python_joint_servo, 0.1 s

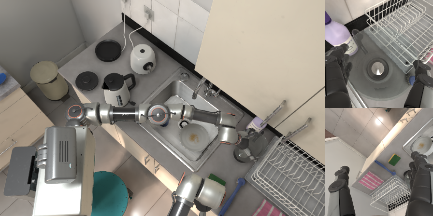R joints 130 25 -101 87 126 -98 -29, 579 -149 393, 0 0 -100, 0 100 0, 126, tips 0 -75 145, 23 74 147, 0 74 147, -23 74 147. L joints 96 2 -119 18 -77 40 -68, 930 134 188, 75 0 -66, 0 -100 0, 126, tips 0 84 139, 23 -69 146, 0 -70 146, -23 -66 147. Torso joints 731. Base. Camera 390 -242 1441, 6 43 -90, 100 -6 4
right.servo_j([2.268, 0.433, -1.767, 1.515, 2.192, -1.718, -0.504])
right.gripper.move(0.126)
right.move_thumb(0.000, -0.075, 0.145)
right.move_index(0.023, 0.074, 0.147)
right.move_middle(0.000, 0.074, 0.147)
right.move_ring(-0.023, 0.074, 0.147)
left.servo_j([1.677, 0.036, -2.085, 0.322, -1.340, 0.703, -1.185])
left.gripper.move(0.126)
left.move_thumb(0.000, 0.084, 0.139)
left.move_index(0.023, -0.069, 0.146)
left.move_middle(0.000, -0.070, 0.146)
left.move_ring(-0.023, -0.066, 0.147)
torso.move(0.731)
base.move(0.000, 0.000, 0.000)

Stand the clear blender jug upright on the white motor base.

right.servo_j([2.269, 0.435, -1.767, 1.517, 2.193, -1.717, -0.504])
left.servo_j([1.683, 0.033, -2.085, 0.320, -1.342, 0.709, -1.186])
left.gripper.move(0.121)
left.move_thumb(0.000, 0.058, 0.149)
left.move_index(0.023, -0.048, 0.149)
left.move_middle(0.000, -0.051, 0.150)
left.move_ring(-0.023, -0.049, 0.149)
